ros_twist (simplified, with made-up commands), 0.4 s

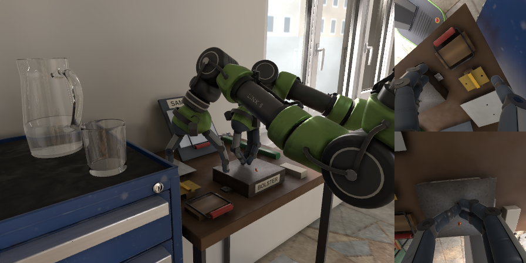R 487 -95 61, -1 -1 -100, -35 -94 1, 0, tips 0 -7 145, 12 6 147, -12 4 146. L 537 83 91, -8 -4 -100, 87 49 -9, 118, tips 0 68 146, 12 -67 147, -12 -67 147. Base. Camera 206 616 360, 50 -82 -28, -85 -52 -2

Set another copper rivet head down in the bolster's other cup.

right_twist: {linear: {x: 0.001, y: 0.005, z: -0.002}, angular: {x: 0.00, y: 0.00, z: 0.00}}
right_gripper: {position: 0.000}
right_thumb: {thumb_x: 0.000, thumb_y: 0.000, thumb_z: 0.000}
right_index: {index_x: 0.000, index_y: 0.000, index_z: 0.000}
right_middle: {middle_x: 0.000, middle_y: 0.000, middle_z: 0.000}
left_twist: {linear: {x: 0.000, y: 0.000, z: 0.000}, angular: {x: 0.00, y: 0.00, z: 0.00}}
left_gripper: {position: 0.118}
left_thumb: {thumb_x: 0.000, thumb_y: 0.000, thumb_z: 0.000}
left_index: {index_x: 0.000, index_y: 0.000, index_z: 0.000}
left_middle: {middle_x: 0.000, middle_y: 0.000, middle_z: 0.000}
cmd_vel: {linear: {x: 0.000, y: 0.000}, angular: {z: 0.000}}
